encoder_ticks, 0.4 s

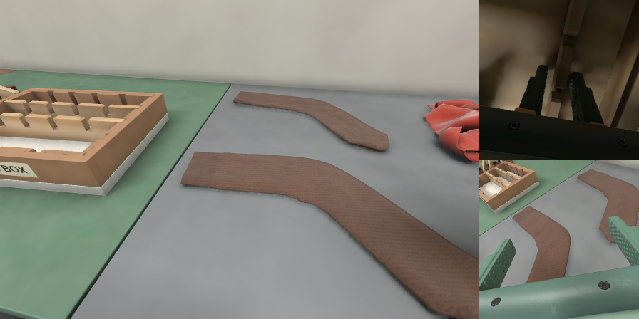R joints 96 115 -24 134 -48 52 -28, 464 -272 722, 67 65 -35, 69 -72 -2, 110. L joints 74 16 -74 45 -144 55 7, 692 181 29, 25 -6 -97, -23 -97 0, 28. Torso joints 23. Base. Head -3 38. Camera 324 -4 755, 79 -4 -62, -5 -100 0
3136,3358,1778,3567,1506,2638,1735,110,2895,2231,1201,2559,411,2672,2128,28,23,0,0,2048,2017,2481

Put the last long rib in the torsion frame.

3136,3358,1778,3567,1506,2638,1734,110,2897,2226,1203,2551,413,2672,2126,0,23,0,0,2048,2017,2481
